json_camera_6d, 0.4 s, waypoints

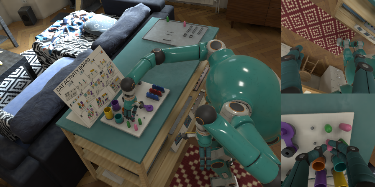R -45 126 1368, 8 72 69, -51 62 -59, 3, tips 0 -11 144, 12 8 145, -12 12 146. L 254 232 1002, 14 68 72, 4 -73 68, 126, tips 0 75 145, 12 -74 147, -12 -74 147. Base. Camera 1923, -14 -68 -72
{"right": {"position": [-0.045, 0.126, 1.368], "rotation": [0.855, 0.301, -0.422, -0.511, 0.621, -0.594], "gripper": 0.003, "thumb": [0.000, -0.011, 0.144], "index": [0.012, 0.008, 0.145], "middle": [-0.012, 0.012, 0.146]}, "left": {"position": [0.254, 0.232, 1.002], "rotation": [-0.989, 0.066, 0.132, 0.042, -0.732, 0.680], "gripper": 0.126, "thumb": [0.000, 0.075, 0.145], "index": [0.012, -0.074, 0.147], "middle": [-0.012, -0.074, 0.147]}, "base": [0.000, 0.000, 0.000]}

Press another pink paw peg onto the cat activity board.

{"right": {"position": [-0.044, 0.133, 1.376], "rotation": [0.855, 0.301, -0.422, -0.510, 0.630, -0.586], "gripper": 0.012, "thumb": [0.000, -0.015, 0.144], "index": [0.012, 0.013, 0.145], "middle": [-0.012, 0.016, 0.146]}, "left": {"position": [0.253, 0.233, 1.002], "rotation": [-0.989, 0.067, 0.132, 0.042, -0.732, 0.680], "gripper": 0.126, "thumb": [0.000, 0.075, 0.145], "index": [0.012, -0.074, 0.147], "middle": [-0.012, -0.074, 0.147]}, "base": [0.000, 0.000, 0.000]}
